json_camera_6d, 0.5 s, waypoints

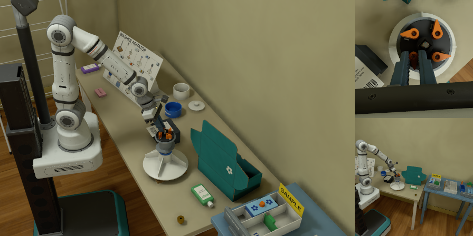R -68 43 1834, 39 77 50, -24 61 -76, 13. Base. Camera 1409, 1 -78 -62
{"arm": {"position": [-0.068, 0.043, 1.834], "rotation": [0.887, -0.179, -0.425, -0.239, 0.609, -0.756], "gripper": 0.013}, "base": [0.000, 0.000, 0.000]}

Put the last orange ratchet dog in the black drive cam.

{"arm": {"position": [-0.068, 0.043, 1.834], "rotation": [0.887, -0.181, -0.425, -0.240, 0.606, -0.758], "gripper": 0.028}, "base": [0.000, 0.000, 0.000]}
